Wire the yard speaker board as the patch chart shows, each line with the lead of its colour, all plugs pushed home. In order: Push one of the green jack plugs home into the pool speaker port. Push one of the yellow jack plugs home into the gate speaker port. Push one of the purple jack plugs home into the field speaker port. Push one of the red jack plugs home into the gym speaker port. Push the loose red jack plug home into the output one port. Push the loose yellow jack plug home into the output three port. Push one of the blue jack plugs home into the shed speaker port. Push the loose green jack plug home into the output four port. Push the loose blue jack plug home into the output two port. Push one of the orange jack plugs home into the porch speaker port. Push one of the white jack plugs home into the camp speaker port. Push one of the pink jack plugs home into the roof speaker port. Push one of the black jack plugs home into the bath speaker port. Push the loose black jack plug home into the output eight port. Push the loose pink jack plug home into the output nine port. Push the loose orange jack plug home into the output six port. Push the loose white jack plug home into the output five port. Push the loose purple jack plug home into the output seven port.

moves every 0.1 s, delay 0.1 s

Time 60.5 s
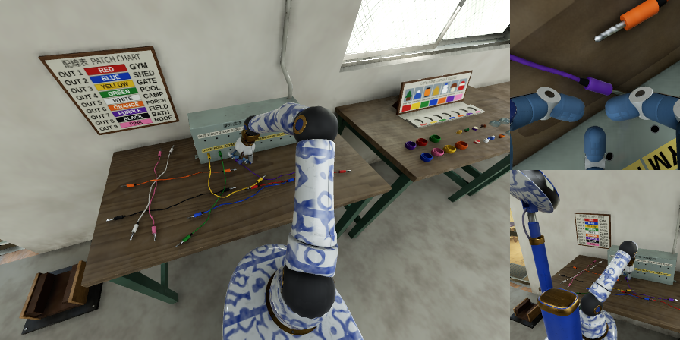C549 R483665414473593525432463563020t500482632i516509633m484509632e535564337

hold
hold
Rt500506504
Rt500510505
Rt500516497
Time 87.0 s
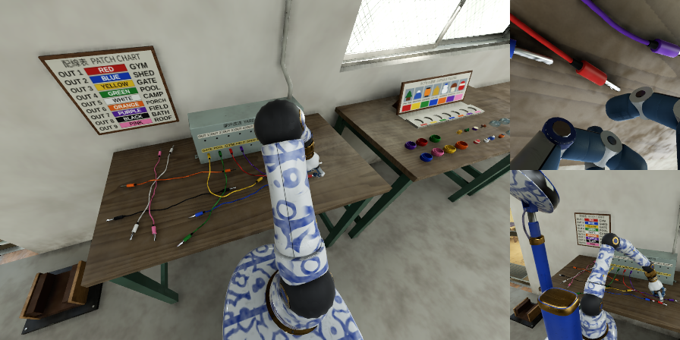C549 R566666389536593510589462525027t500528601i516509633m484509633e513555327

R485512507500507501500
R484516509500508501500
R487518507500506501500
R492517505500503501500t500500499
R496515502t500500498
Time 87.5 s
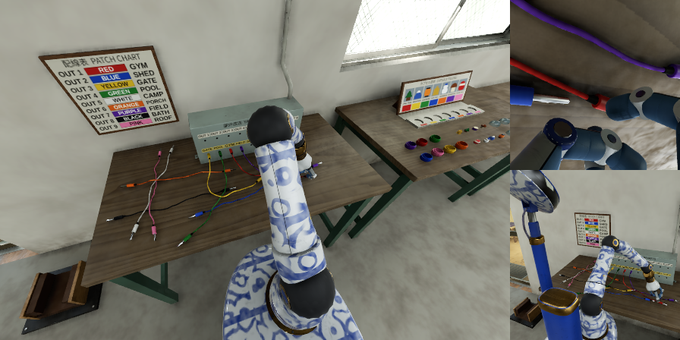C549 R560674392536593506592464516027t500528602i516509633m484509633e508562333

R499509500500501500500
hold
hold
Rt500500501
Ri492496502m508496502
Rt500500502i491495500m508496501
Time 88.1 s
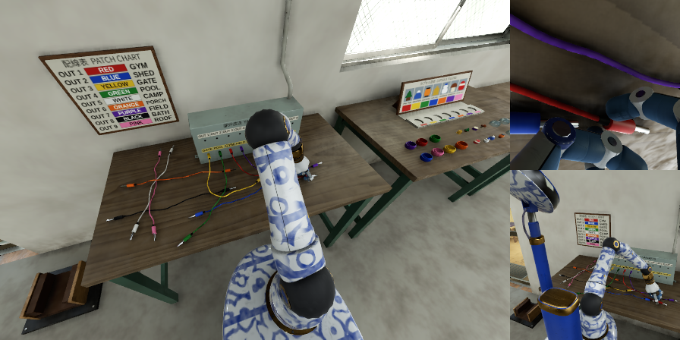C549 R559677392536593506592464515027t500528601i516509633m484509633e508564334

Ri489494495m511494496
Ri488493491m512493492
Rt500500499i487493489m513493489
Rt500500498i487495489m513495489
Ri486497489m514497489
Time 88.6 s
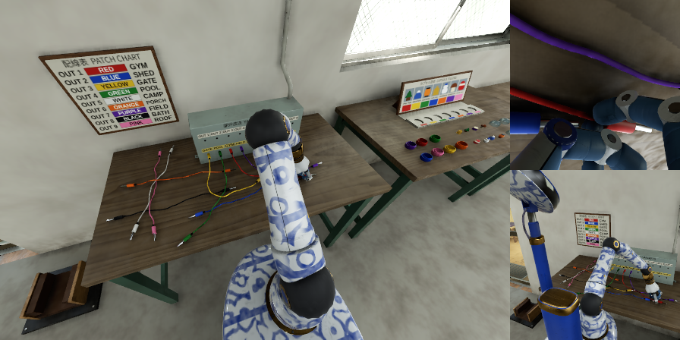C549 R559677392536593506592464515014t500528602i508501631m492501631e508564334

Rm514499490
hold
Rt500500501i487499491
hold
hold
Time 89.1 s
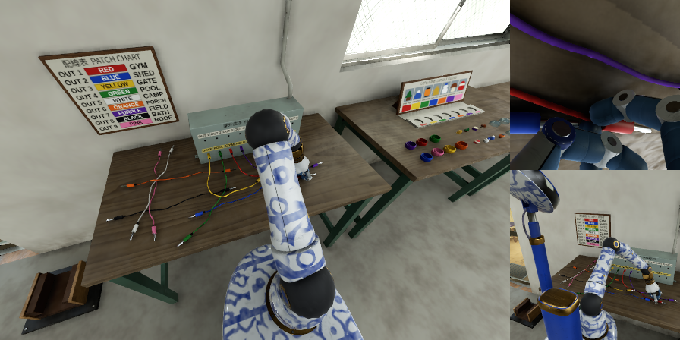C549 R559677392536593506592464515014t500528601i508500630m492500630e508564334

R500489500
R498479500500499500500
R489472499500494500500
R478471498500489500500
R464477498500483499500
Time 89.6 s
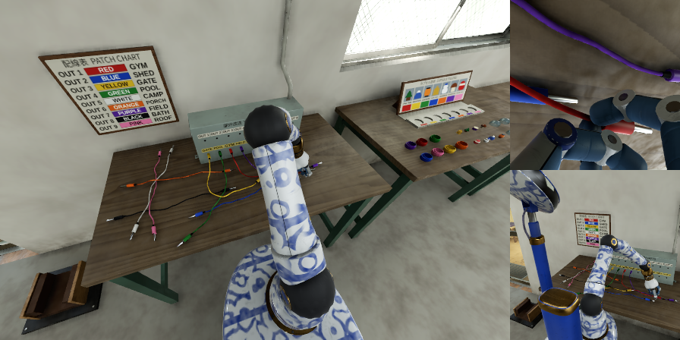C549 R554666392535593509590464523014t500528601i508500630m492500630e507556327

R453484497500478499500
R447487497500475500500
R447488497500474500500
R448488497500474500500
R447488497500475500500
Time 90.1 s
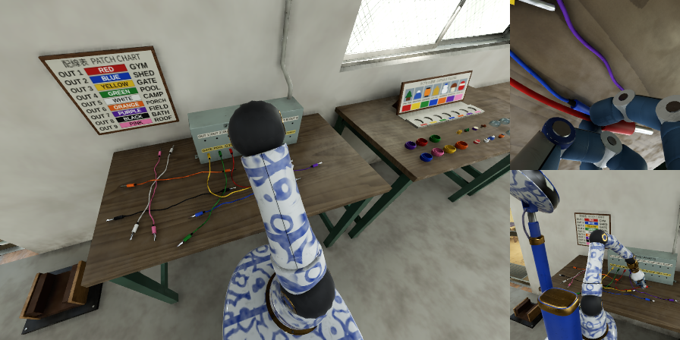C549 R526658391528593525570463561014t500528601i508500630m492500630e502547313

R448488497500475500500
R448488497500475500500
R448487497500475500500
R448487497500475500500
R448488497500474500500
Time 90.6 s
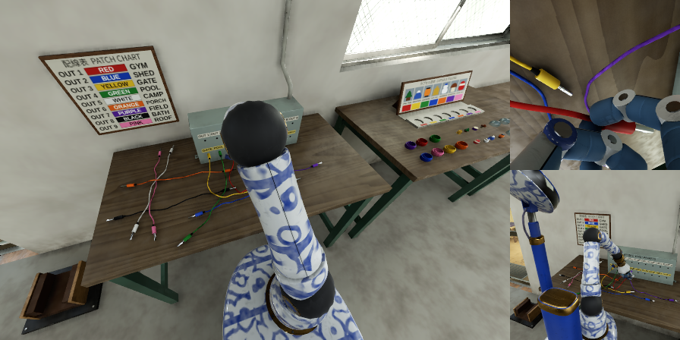C549 R497651390514593535534463586014t500528601i508500630m492500630e501543304

R448488498500474500500
R449487498500475500500
R449487498500475501500
R448488497500475501500
R450489499500475500500
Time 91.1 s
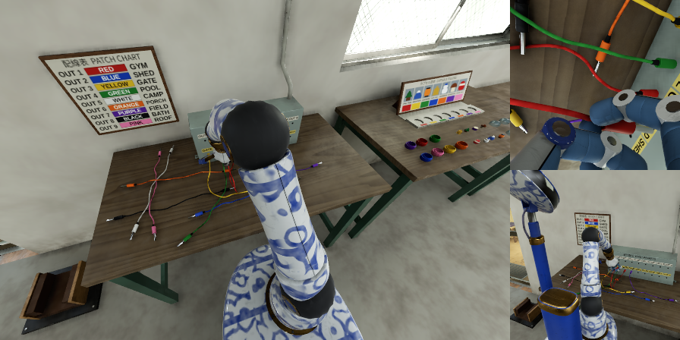C549 R468645388496593537489463592014t500528601i508500630m492500630e501542303

R455493506500479500500
R464498514500484501500
R477503519500491501500
R488506518500497501500
R495505511
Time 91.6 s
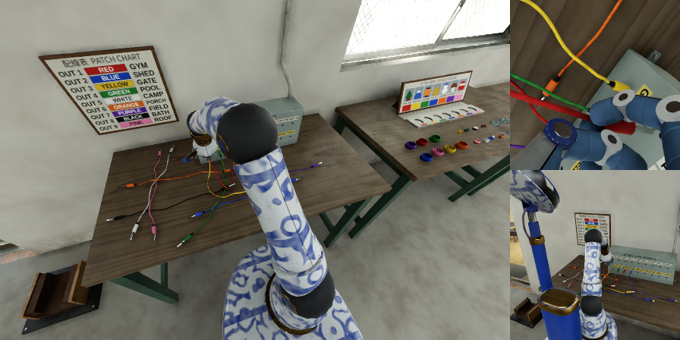C549 R450644395487593535467463587014t500528601i508500630m492500630e498548312

hold
hold
hold
R500497504499502499500
R499494508496504498500
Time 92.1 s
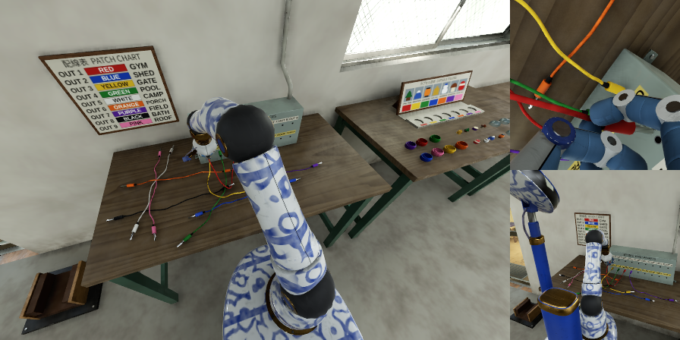C549 R450644397488593534468464587014t500528601i508500630m492500630e497550313

R498494510495505498500
R498496510496505499500
R499499509
R501503509499501500500
R501504508
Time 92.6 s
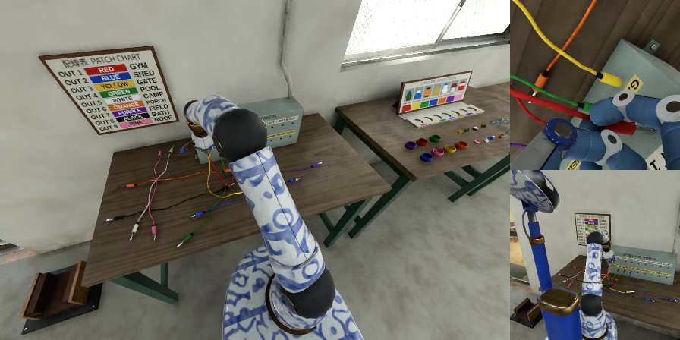C549 R450644402491595529473470591014t500528601i508500630m492500630e495554318

R500502506
R499500505
R498498505
hold
hold
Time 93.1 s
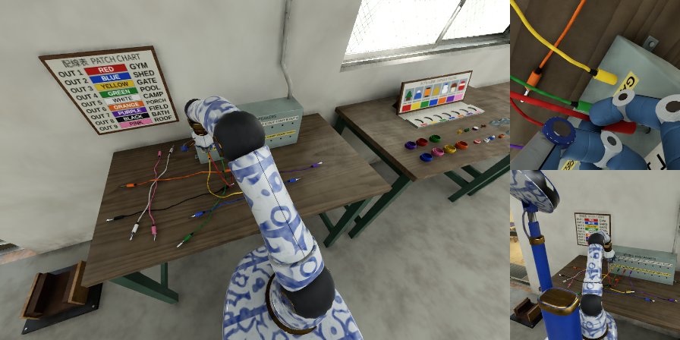C549 R449644404491595529473470591014t500528601i508500630m492500630e494556320

hold
R498500505504500501500
R497500510507500502500
R496500512508500503500
R496500513509500503500
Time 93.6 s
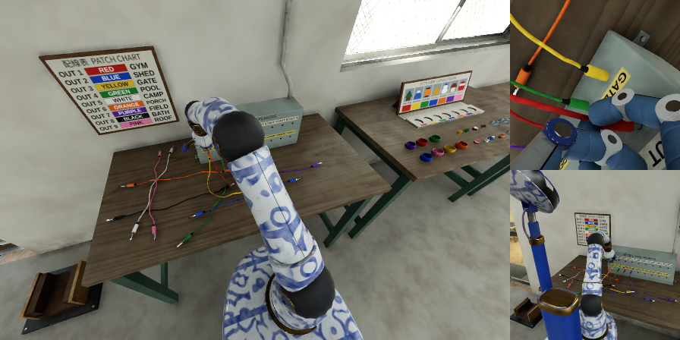C549 R448644408489593536474462589014t500528601i508497628m492497629e494556319

R496500514510501503500
R495500515510501503500m511503495
R495500515509500502500
R496501514508500502500i487505495m511504496
R497501513506501502500t500500501i490505497m512506497
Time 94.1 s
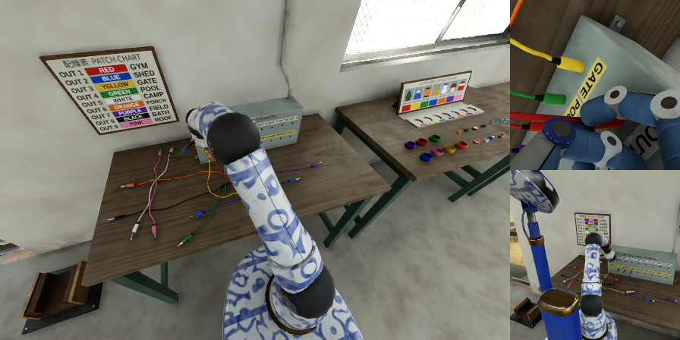C549 R446643413486585551476447581019t500528601i508491625m491492625e491555317

hold
Rm507505500
hold
R498501508t500489512i499512509m501512509
R500501504t500462529i506518511m496518511
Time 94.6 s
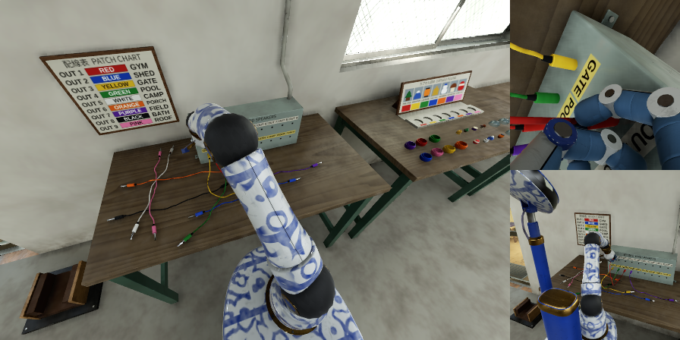C549 R446643414485583553477445580020t500527605i508489624m490489624e491555317

R501502500t500458527i513524511m490524511
R501503499i514526510m488525510
R502505498t500472515i510523506m493522505
R503498494t500473513i500504500m500503499
R505488492t500473513i496496497m503496497
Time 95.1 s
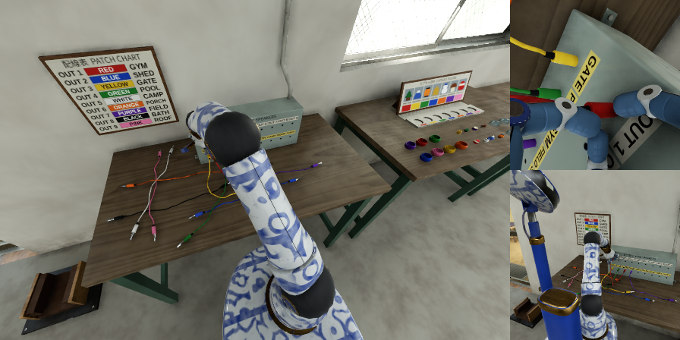C549 R447640411485583553478445580026t500488628i521515636m481516636e492552313

R516484485497504502500t500478509m504493497
R529487478494510505500i497496498
R541500474493515506500t500505499
R547513473493518505500t500513497
R549519473494521503500t500513496
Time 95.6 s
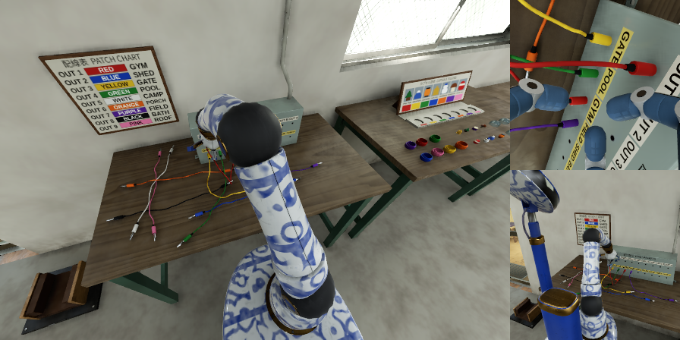C549 R464638399489587548499451587026t500474635i516509633m484509633e501543304

R550521473494523502500t500508497
R550522474494524500500
R550522475494525498500
R549523475494526496500
R548524476494527496500
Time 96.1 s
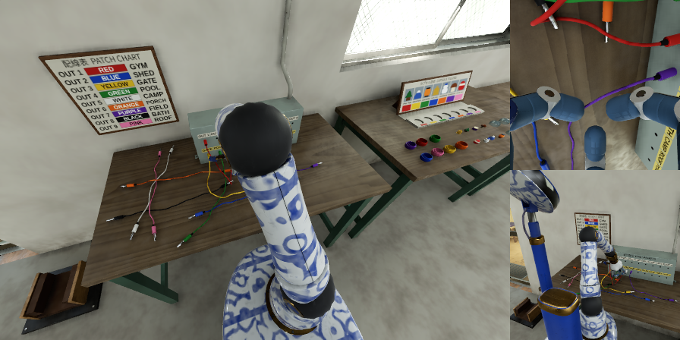C549 R492650385510591540538459583021t500482632i516509633m484509633e501541298

R543527479495524496500
R535530483495519496500
R521529490497512498500
R509524496499505499500
R503514499
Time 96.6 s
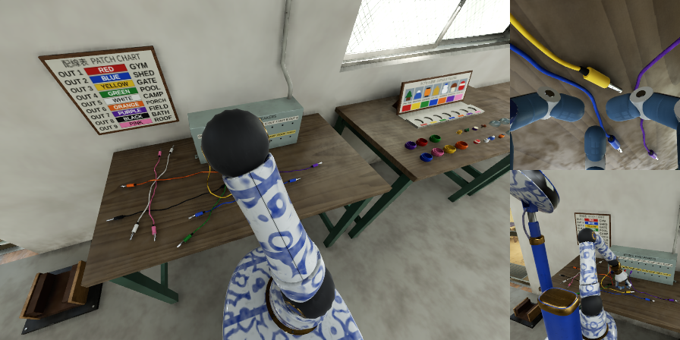C549 R508665377524592529559462571021t500482632i516509633m484509633e493546303

hold
R500500500
hold
Rt500507503
Rt500511504
Rt500517496
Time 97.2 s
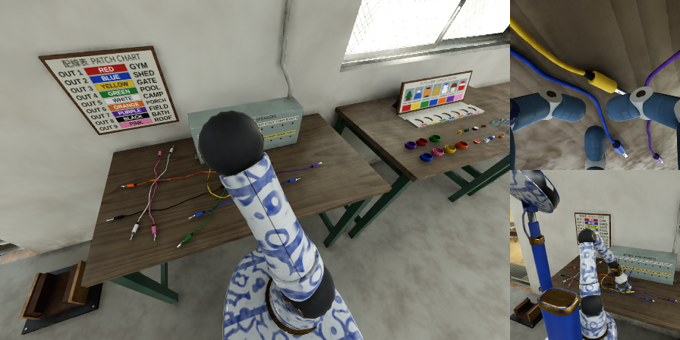C549 R508666377524592529559462571017t500487635i516509633m484509633e493547304

Rt500521487
Rt500521486
Rt500519484
Rt500517483
Rt500515482
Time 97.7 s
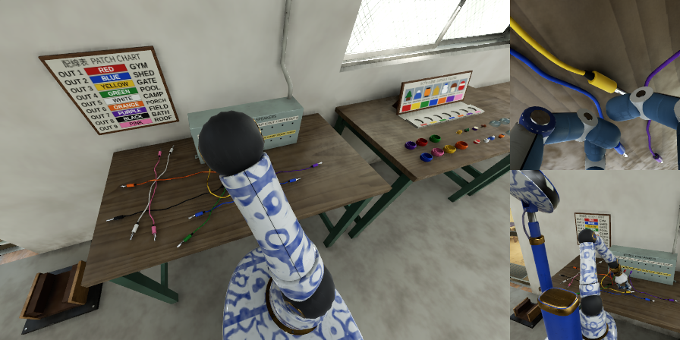C549 R508666377524592529559462571018t500515618i516509633m484509633e493547304

Rt500511486
hold
hold
R494507502499503500500
R488514505499505500500
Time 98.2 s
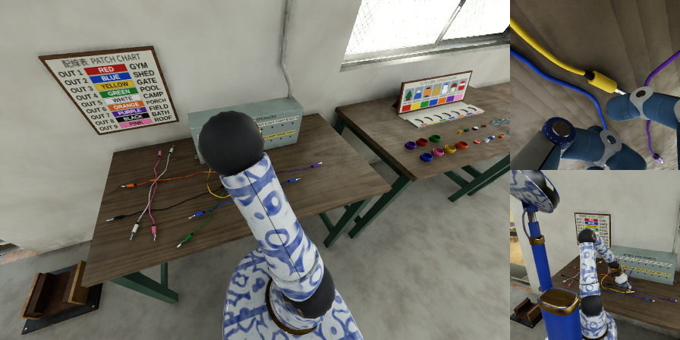C549 R507667378525593528560462570027t500528602i516509633m484509633e491548305

R488518505499505501500t500500501
R491518504500504501500
R495516502
R498514501
R500508500t500500498
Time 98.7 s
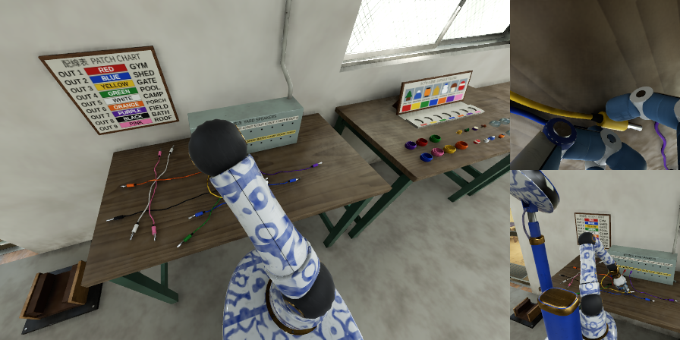C549 R503676379526593527565463567027t500528603i516509633m484509633e486555310

hold
Rt500500498
hold
hold
Rt500500501
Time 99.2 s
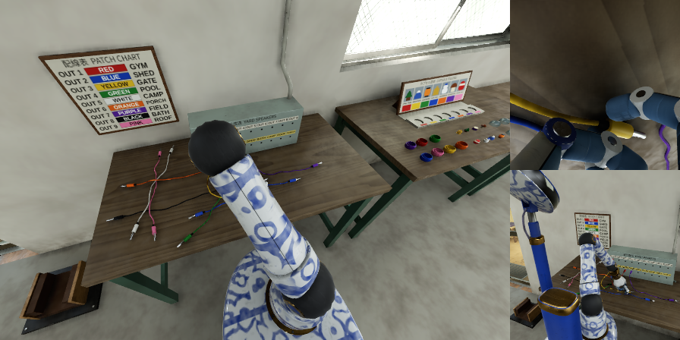C549 R503677379526593527565463567027t500528600i516509633m484509633e485555310

hold
Rt500500502
hold
Ri492496502m507495502
Rt500500498i490494496m510494496
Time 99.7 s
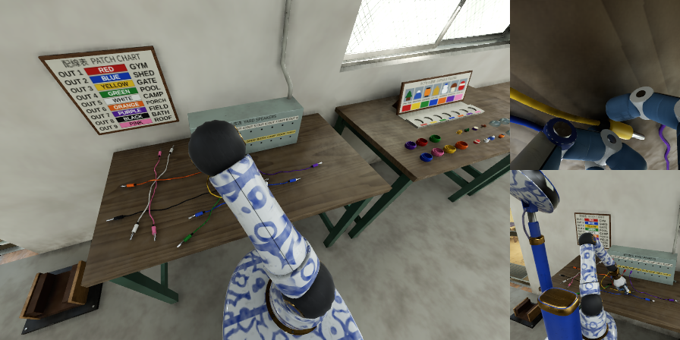C549 R503677379526593527565463567026t500528602i515509633m485509633e485555310

Ri489494496m511494495
Ri488493492m512493491
Ri489494493m512494492
Ri488496492m512496491
Rt500500501i489498493m512498492
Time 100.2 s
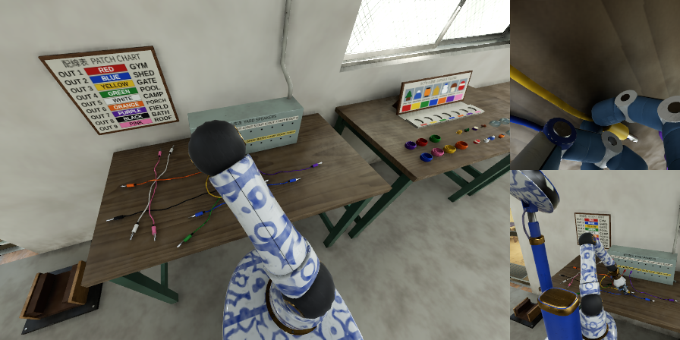C549 R503677379526593527564463567014t500528600i508501631m492500631e485555310

hold
Rt500500502
Rm511500493
hold
hold
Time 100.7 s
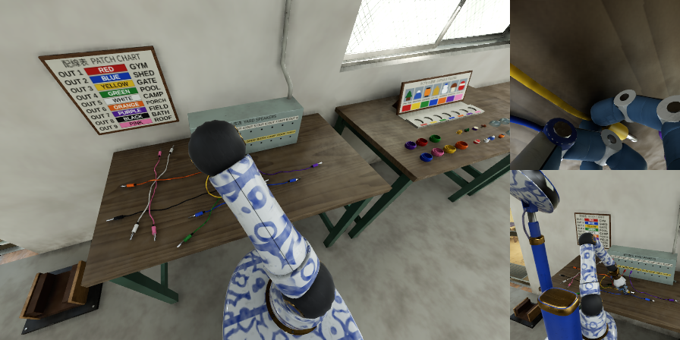C549 R503677379526593527564463567014t500528602i508501631m492501631e485555310

R500489500
R500477501500499500500
R496469503500494500500
R491466506500487500500
R486470510500479499500
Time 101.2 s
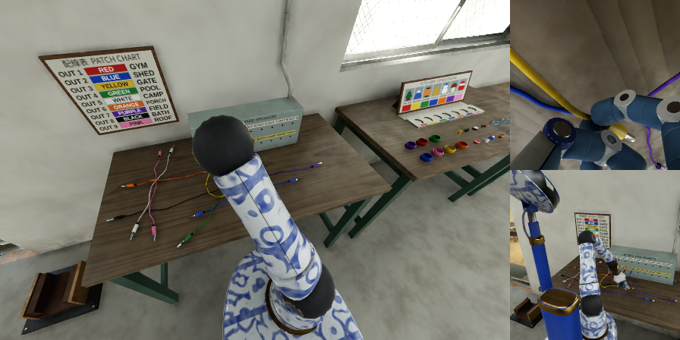C549 R501665381523593529558463573014t500528602i508501631m492501631e491548305

R483476513500474499500
R481478514500473500500
R481478514500472500500
R481478515501472500500
R481479515501472500500
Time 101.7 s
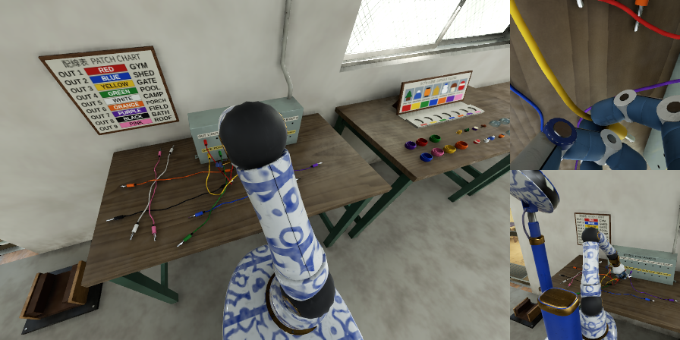C549 R490652388506593537514463592014t500528602i508501631m492501631e503542304

R481479514500472500500
R482480515500473500500
R482484520500476500500
R482491525500480500500
R486499525500488501500
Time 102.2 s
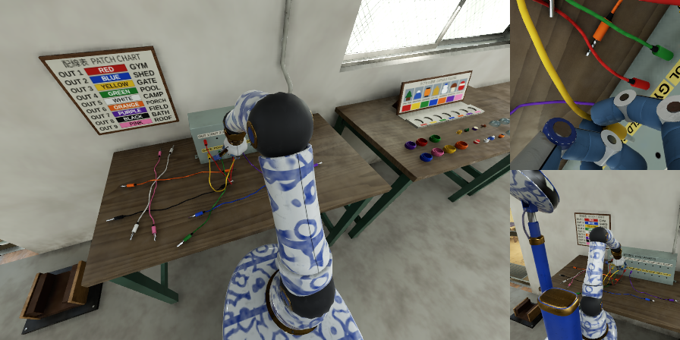C549 R479643399489593535471463588014t500528602i508501631m492501631e511543311

R491505521500495501500
R496504512
hold
hold
hold
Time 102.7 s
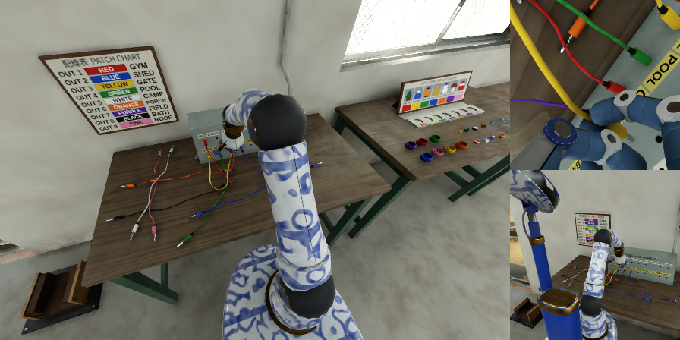C549 R476645405487593535467463587014t500528602i508501631m492501631e510546316

R500499501501497500500
R500498503502493500500
R501498504502491501500
R500498504502490501500
R500498505502490501500
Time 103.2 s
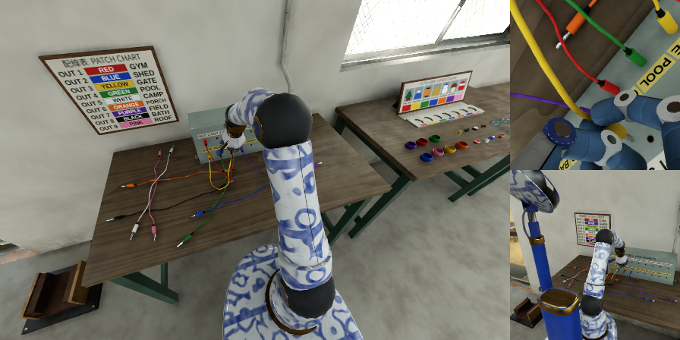C549 R476644406482592535458461582014t500528602i508501631m492501631e513546317

R499498505501490501500
R500498504501491501500
R500498504501492501500
R500500506501495500500
R500503508
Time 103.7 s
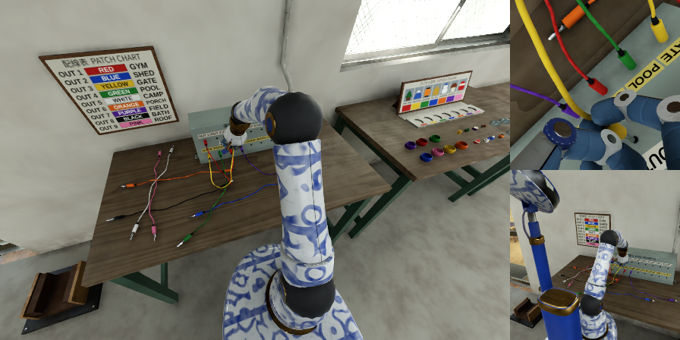C549 R476643409475591534446458573014t500528602i508501631m492500631e518548320

R499503508
R499501507
R499499506
R498499504
R499499503
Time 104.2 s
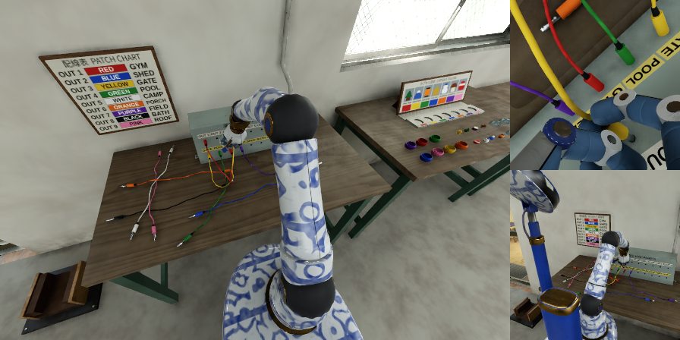C549 R475644412475591534445458573014t500528602i508500630m492500630e517550323

hold
hold
hold
R498500506502503501500
R496500511503506503500
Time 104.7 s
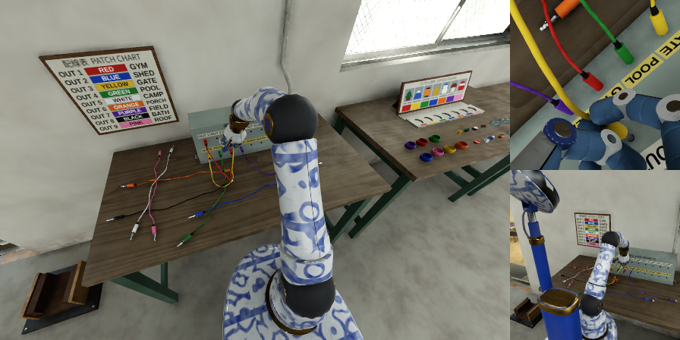C549 R475644413475590535447457573014t500528602i509498630m492498629e517550323

R495500515504507503500t500500497
R495500517505508503500t500500498m510504496
R495500517505508503500i488505497m509506497
R494500519505508503500i490505498m510507497
R494501520505508503500t500500501
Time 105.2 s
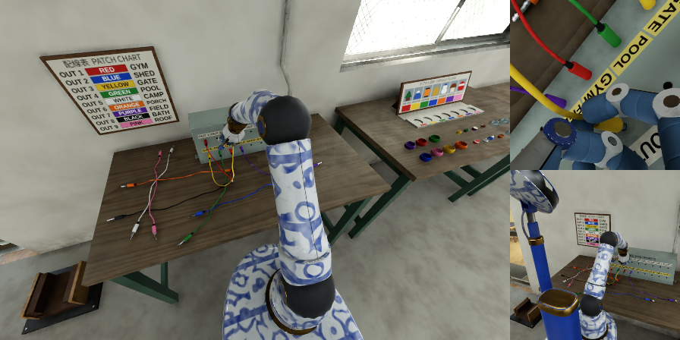C549 R473644418476587544458450576018t500528600i510493626m493492626e514551324

R494501519505507502500m507508499
R496502514t500500502
hold
hold
hold
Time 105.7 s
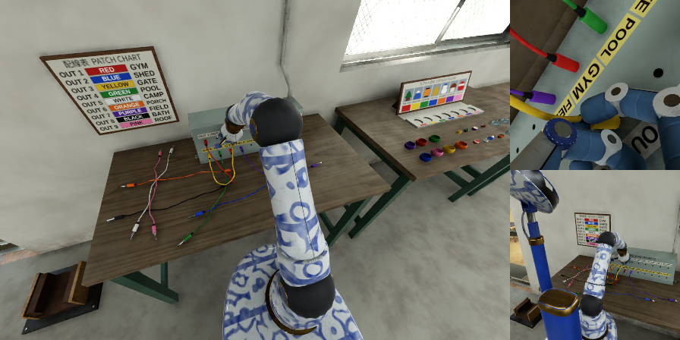C549 R472644422478584550465446576020t500528603i510492625m493490623e511552324

R499502505t500476523i500514509m496516511
R501501501t500460529i505520510m490522512
R501501498t500457525i509523510m486526512
R501502497t500464518i508524508m488523508
R500494496t500472513i506523506m496506501
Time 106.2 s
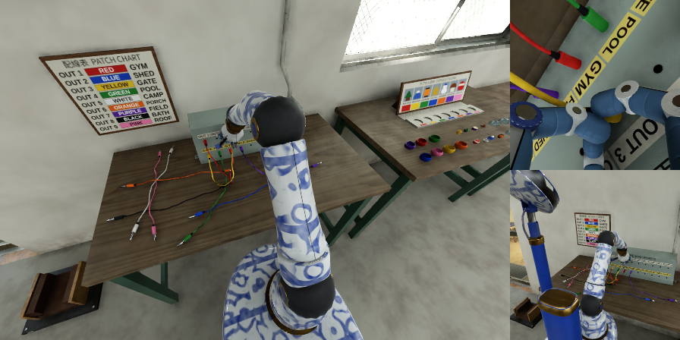C549 R473642420478583550465445576015t500495625i517508634m482513635e512550321

R503485492499502500500t500475511i501506501m502497498
R516482485498508498500t500480508i498495497m504494497
R530484479495515497500t500488504i496492497
R541495477493521497500t500506499
R548507476492525498500t500512497i498497499m501499499
